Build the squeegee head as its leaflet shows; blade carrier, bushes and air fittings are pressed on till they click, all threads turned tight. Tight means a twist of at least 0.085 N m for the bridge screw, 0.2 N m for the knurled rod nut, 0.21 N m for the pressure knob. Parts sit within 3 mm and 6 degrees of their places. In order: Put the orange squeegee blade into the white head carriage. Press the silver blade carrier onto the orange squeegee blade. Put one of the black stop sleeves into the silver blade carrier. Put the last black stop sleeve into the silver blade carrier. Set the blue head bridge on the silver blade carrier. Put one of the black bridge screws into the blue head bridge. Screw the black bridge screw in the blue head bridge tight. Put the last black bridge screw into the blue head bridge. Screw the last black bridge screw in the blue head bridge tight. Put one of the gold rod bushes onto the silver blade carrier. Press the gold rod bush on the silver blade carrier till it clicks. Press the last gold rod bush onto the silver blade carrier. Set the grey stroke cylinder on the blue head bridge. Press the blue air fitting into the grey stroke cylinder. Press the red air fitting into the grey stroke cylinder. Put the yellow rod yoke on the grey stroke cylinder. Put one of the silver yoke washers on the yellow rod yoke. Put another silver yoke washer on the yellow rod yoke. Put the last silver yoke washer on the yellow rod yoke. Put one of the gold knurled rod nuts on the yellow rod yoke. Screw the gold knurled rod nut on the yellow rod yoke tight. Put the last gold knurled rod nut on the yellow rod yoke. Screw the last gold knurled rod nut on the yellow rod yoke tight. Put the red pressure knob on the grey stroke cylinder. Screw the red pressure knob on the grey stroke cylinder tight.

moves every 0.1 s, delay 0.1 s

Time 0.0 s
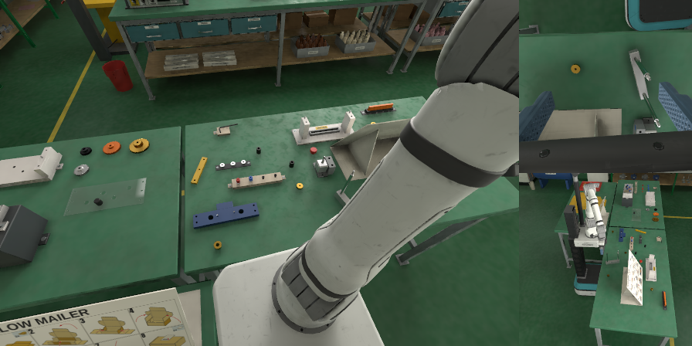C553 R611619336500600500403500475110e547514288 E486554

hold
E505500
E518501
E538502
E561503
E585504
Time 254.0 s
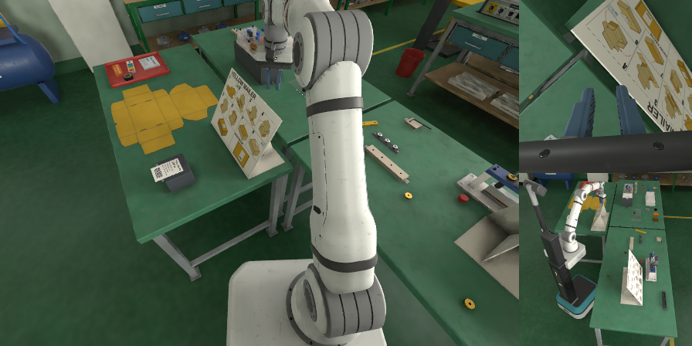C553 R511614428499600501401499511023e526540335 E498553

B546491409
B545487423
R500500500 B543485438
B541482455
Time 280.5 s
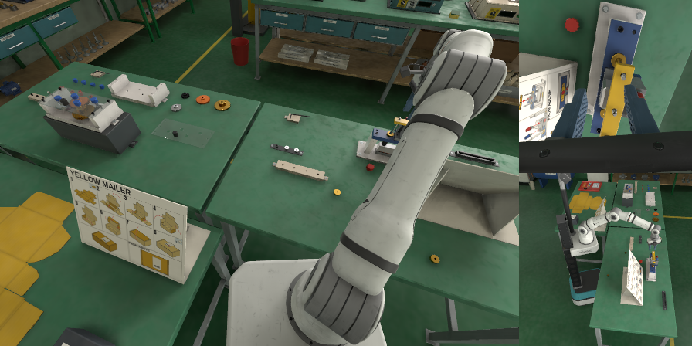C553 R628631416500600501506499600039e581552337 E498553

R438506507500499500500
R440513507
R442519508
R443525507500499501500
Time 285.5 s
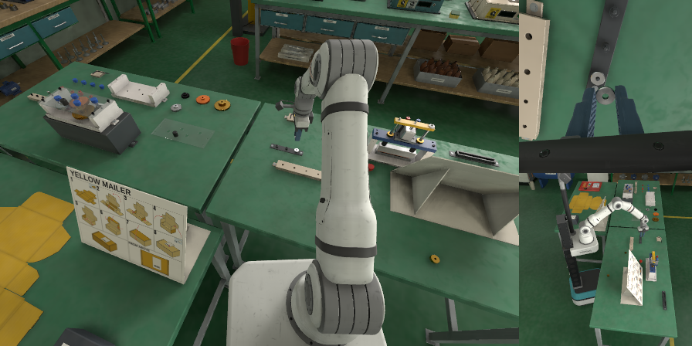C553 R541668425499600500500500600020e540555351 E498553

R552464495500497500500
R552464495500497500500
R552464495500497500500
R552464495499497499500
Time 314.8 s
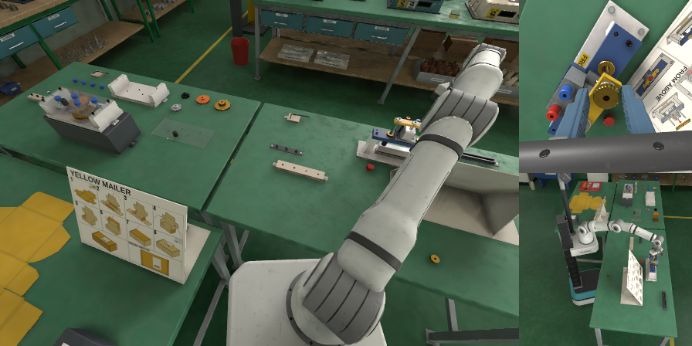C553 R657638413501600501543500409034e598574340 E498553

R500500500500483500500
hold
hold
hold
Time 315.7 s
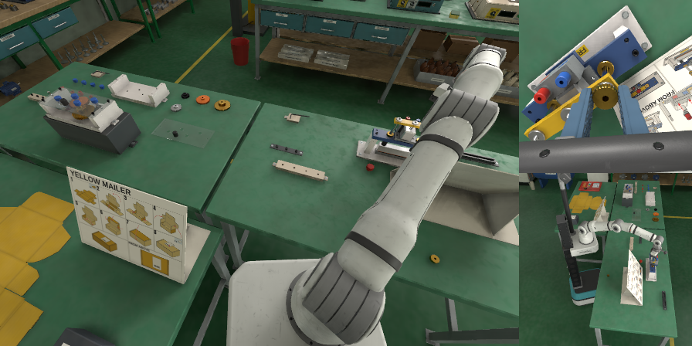C553 R657638413500600501563500422026e598573340 E498553

R500500501500535500500
R499500501500553500500
R499500500501560500500
R500500500501560500500
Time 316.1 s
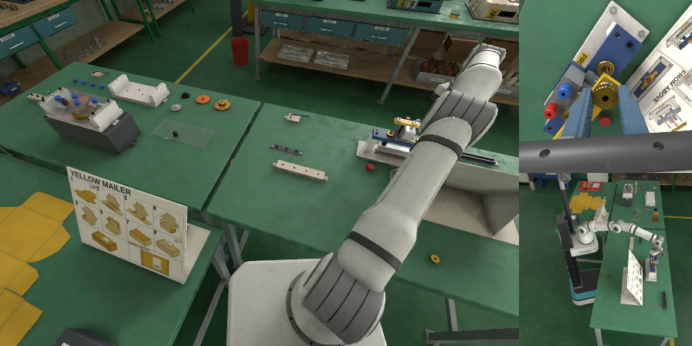C553 R657638413500600500527500404026e598574340 E498553

R500500501501560500500
R500500501500561500500
R500500501501561500500
R500500500501561500500
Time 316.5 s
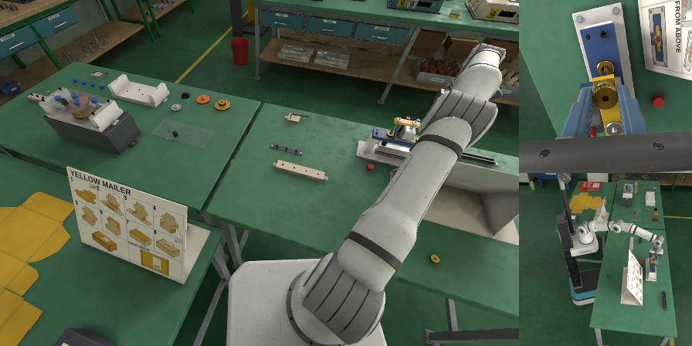C553 R657638413500600500447500415026e598574340 E498553

R500500500501560500500
R500500500501560500500
R500500500501561500500
R500500500501561500500
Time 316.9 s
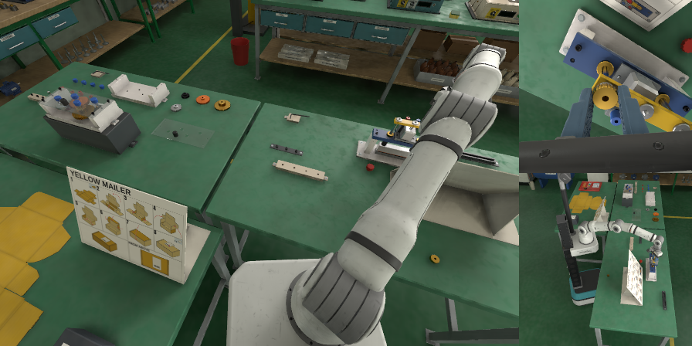C553 R657638413500600500402500483026e598574340 E498553

R500500500500561500500
R500500500500560500500
R500500500500560500500
R499500500501561500500
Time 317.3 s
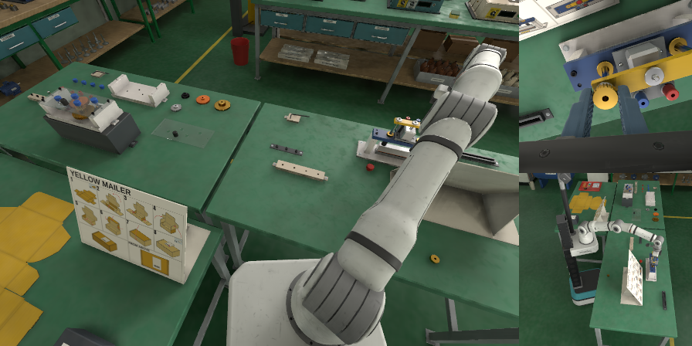C553 R657638413500600501422500562026e598575340 E498553

R499500500500561500500
R499500500500561500500
R499500500500560500500
R499500500500560500500
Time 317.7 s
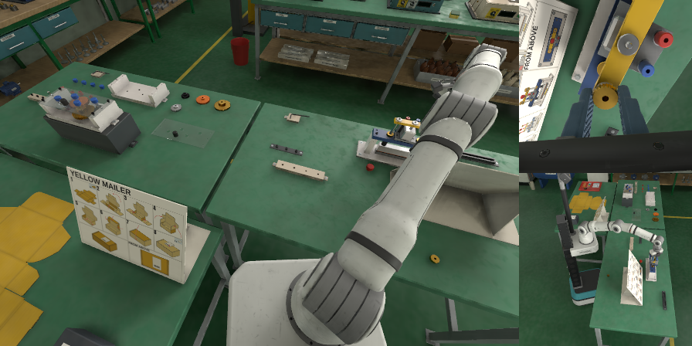C553 R657639413500600501494499600026e598574340 E498553

R499500500500561500500
R499500501501561500500
R499500501501561500500
R499500501501560500500
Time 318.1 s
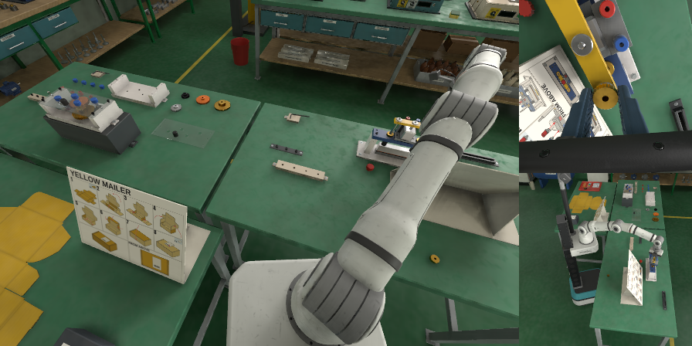C553 R657639412500600501570499571026e598574340 E498553

R499500501501560500500
R499500501500561500500
R499500501500561500500
R499500501500548500500
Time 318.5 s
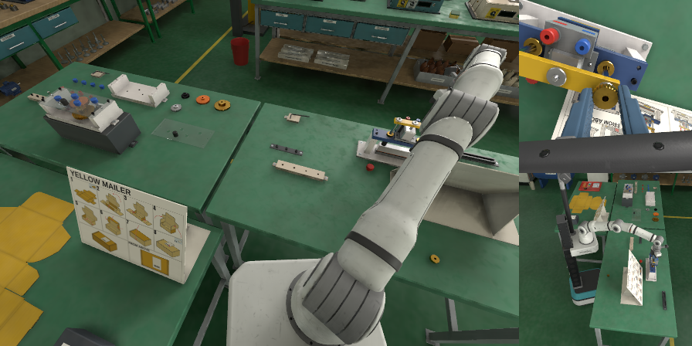C553 R657639412500600501600500495026e598574340 E498553

R499500501501525499500
R500500501500508499500
hold
hold
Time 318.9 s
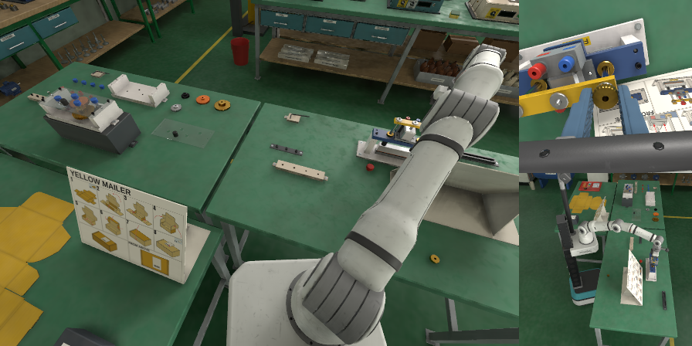C553 R657639413500600501588500453026e598574340 E498553

R499500501500493500510
R499500500500484500507
R500500500500465500500
R501499500500448499500
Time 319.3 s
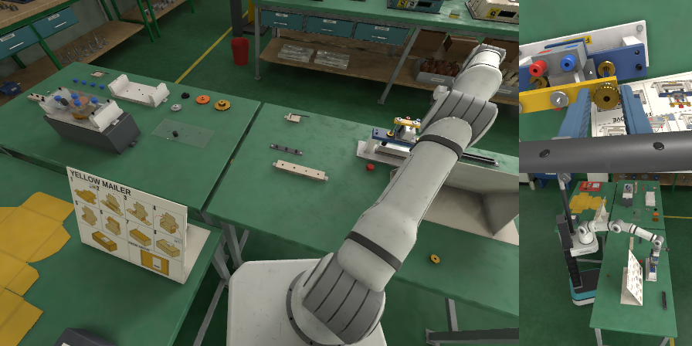C553 R656639413500600501592500461035e598574340 E498553

R501499500500438499500
R500499500500436500500
R500500499499436500500
R501501499499436500500
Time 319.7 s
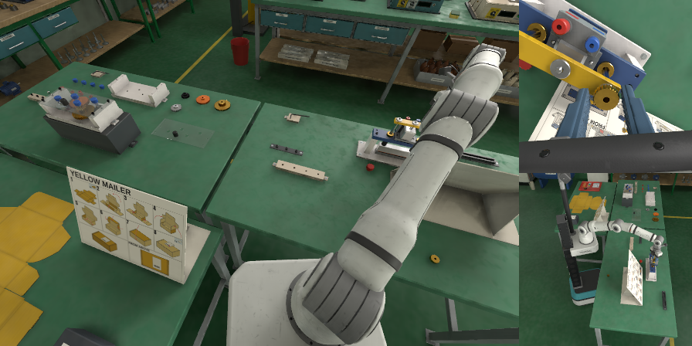C553 R657638413500600501593499538033e598574340 E498553

R500500500500436500500
R500499500500436500500
R500499500500436500500
R500500500499436500500
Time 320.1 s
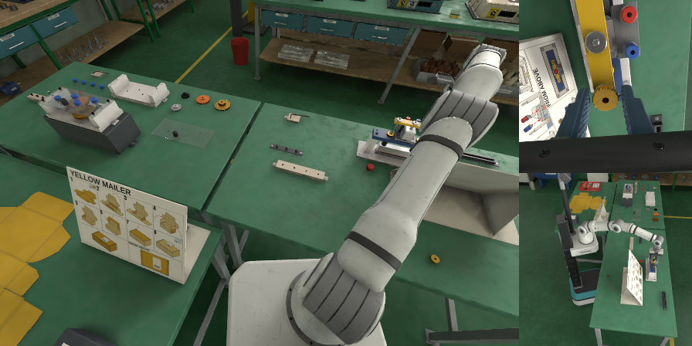C553 R657639413500600501529499596033e598574340 E498553

R500500500499436500500
R500500500500436500500
R500500500500436500500
R500500500500436499500
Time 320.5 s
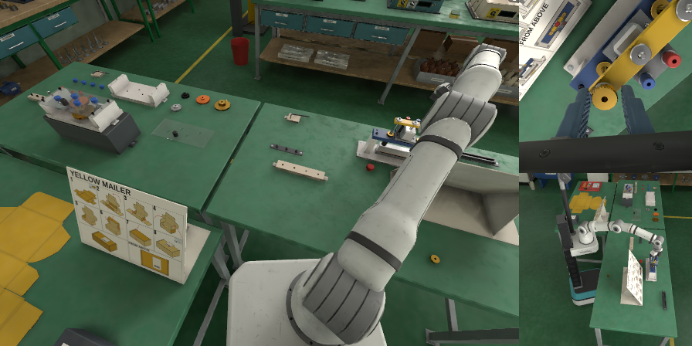C553 R657639413500600501444499583033e598575340 E498553

R500500500499436499500
R499499500499436500500
R499499500499436500500
R500500500500436500500
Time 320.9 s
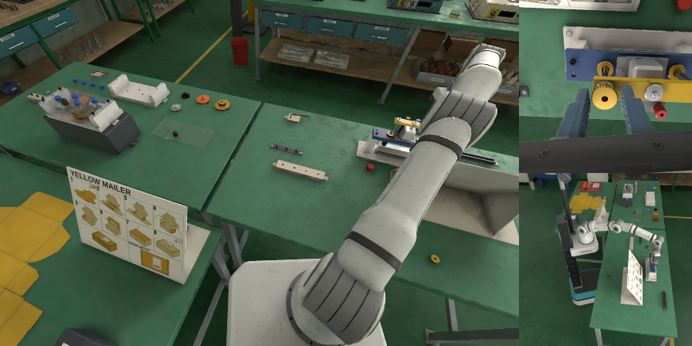C553 R657639413500600500400500509033e598575340 E498553

R500500499500436500500
R500500499500436500500
R500500500500436499500
R500499500500436499500
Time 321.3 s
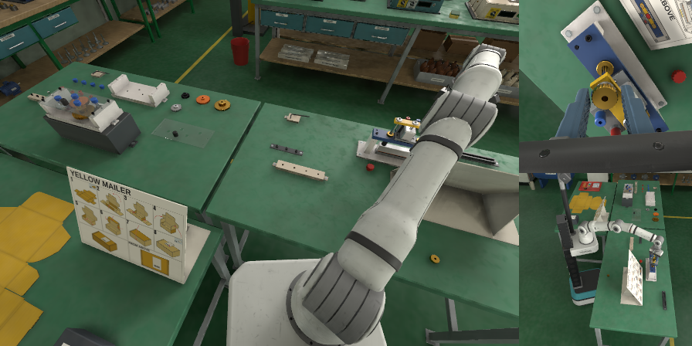C553 R657639413500600501430500429033e598574340 E498553

R500499500499436500500
R500500500499436500500
R500501500500436500500
R499499499500441500500
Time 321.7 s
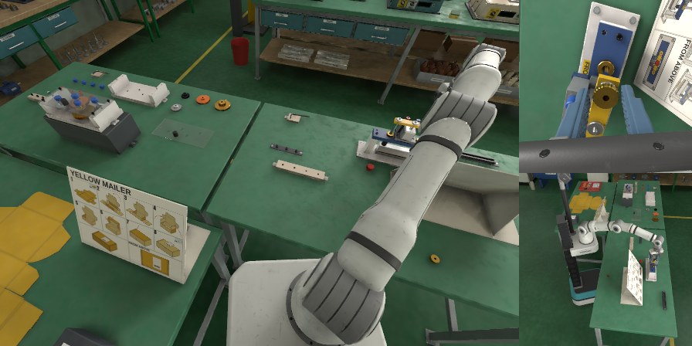C553 R657639413500600500511500401033e598575340 E498553

R500499499500461500500
hold
R500501500500497500500
hold
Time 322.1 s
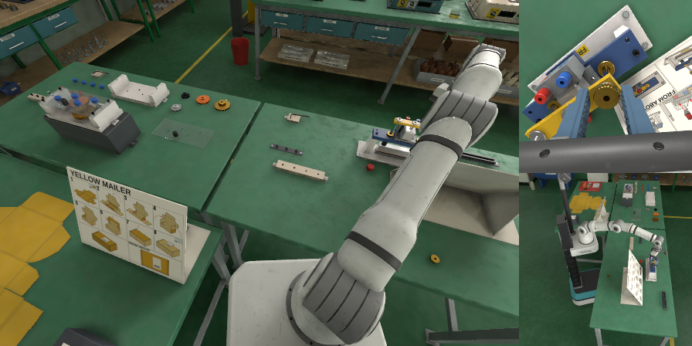C553 R657639413500600501563500422033e598574340 E498553

R500499500
hold
hold
R500499499500500500467
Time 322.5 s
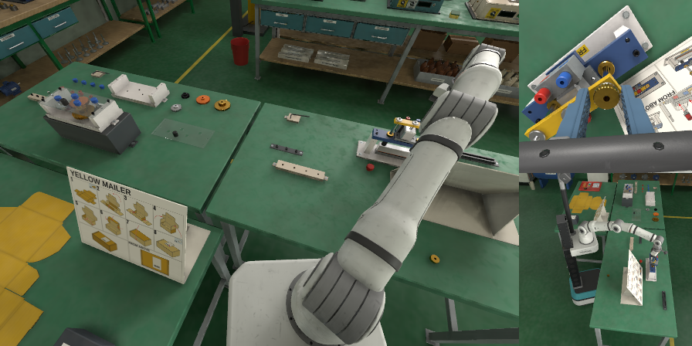C553 R657639413500600501563500422033e598574340 E498553

R500499499
hold
hold
hold
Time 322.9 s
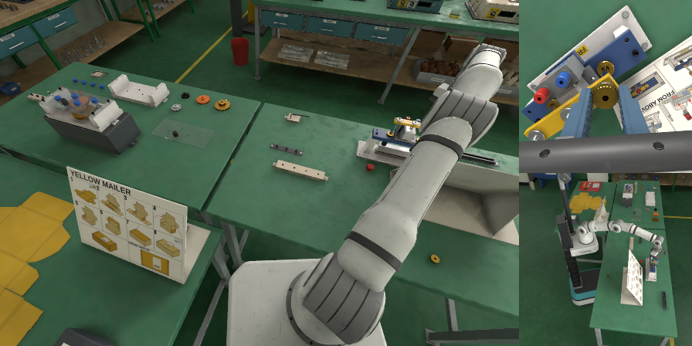C553 R657638413500600501563500422026e598574340 E498553

hold
R499500500500513500500
R499500500500535500500
R500500501501553500500
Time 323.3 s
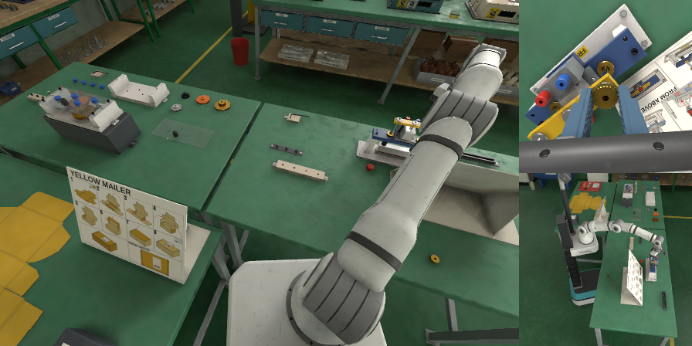C553 R657638413500600501554500416026e598574340 E498553

R500500501501559500500
R500500501501560500500
R500500500501560500500
R500500500501561500500
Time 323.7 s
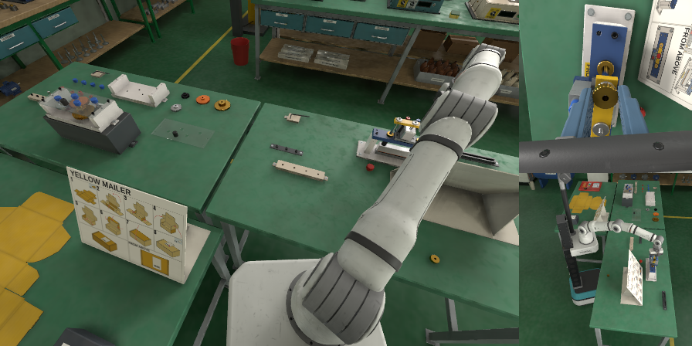C553 R657638413500600500476501403026e598574340 E498553

R500500500501561500500
R500500501500561500500
R500500501500561500500
R500500500501560500500
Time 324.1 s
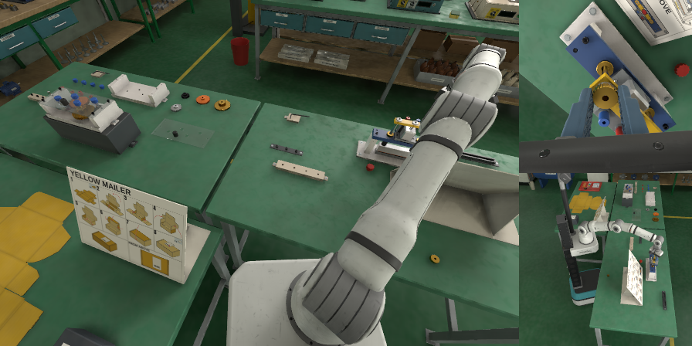C553 R657639413500600500411500454026e598574340 E498553

R500500500501560500500
R500501500501561500500
R500501500500561500500
R500500500500561500500
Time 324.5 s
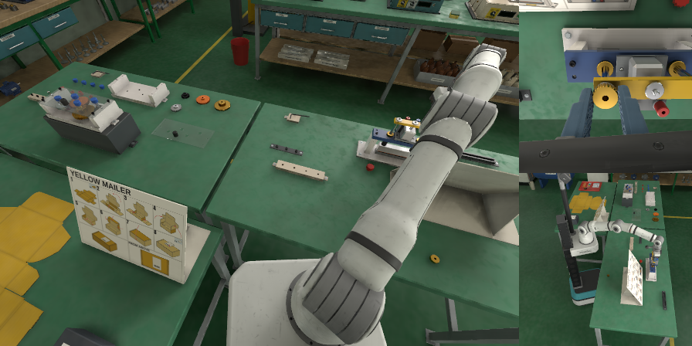C553 R657639413500600501406500535026e598574340 E498553

R500500500500560500500
R499500500500560500500
R499500500500561500500
R499501500500561500500
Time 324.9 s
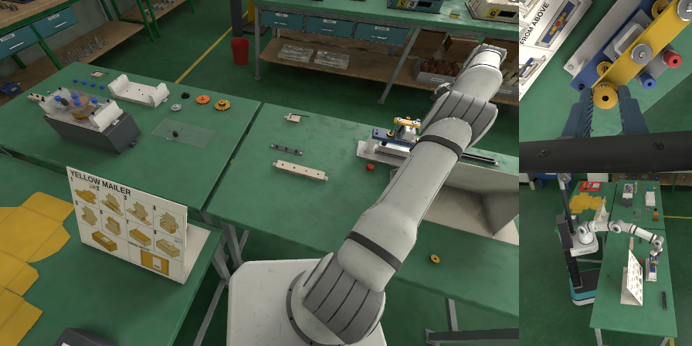C553 R657639413500600501463499593026e598575340 E498553

R499501500500561500500
R499501500500560500500
R499500500501560500500
R499500501501560500500
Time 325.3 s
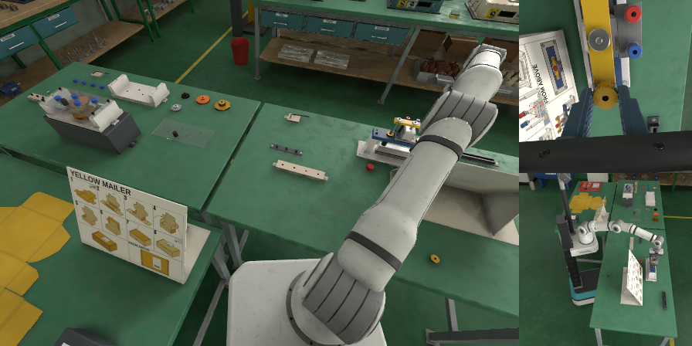C553 R657639413500600501545499589026e598574340 E498553

R499500501501561500500
R499500501500561500500
R499501501501561500500
R499500501501560500500
